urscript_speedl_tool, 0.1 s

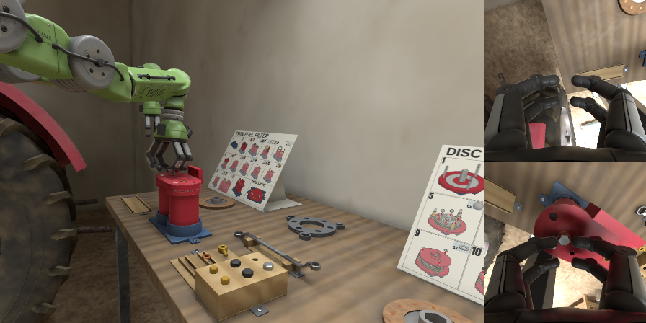R -212 151 822, -6 99 -13, 90 0 -44, 18, tips 19 -17 130, 18 17 130, -18 17 130, -18 -17 131. L -367 77 1182, 0 100 -1, 33 0 -94, 15, tips 19 15 131, 18 -16 131, -18 -15 131, -18 16 131. Base. Camera 1109, 0 14 99, 100 -2 0

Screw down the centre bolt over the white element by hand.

speedl(in_tool([-0.003, 0.017, -0.002, -0.15, -0.02, -1.11]), a=5) # right
rq_move(230) # right
set_thumb([0.000, 0.026, 0.000]) # right
set_index([0.000, -0.025, 0.000]) # right
set_middle([0.000, -0.025, 0.000]) # right
set_ring([0.000, 0.033, 0.005]) # right
speedl(in_tool([0.000, 0.000, 0.000, 0.00, 0.00, 0.00]), a=5) # left
rq_move(224) # left
set_thumb([0.000, 0.000, 0.000]) # left
set_index([0.000, 0.000, 0.000]) # left
set_middle([0.000, 0.000, 0.000]) # left
set_ring([0.000, 0.000, 0.000]) # left
set_base([0.000, 0.000, 0.00])
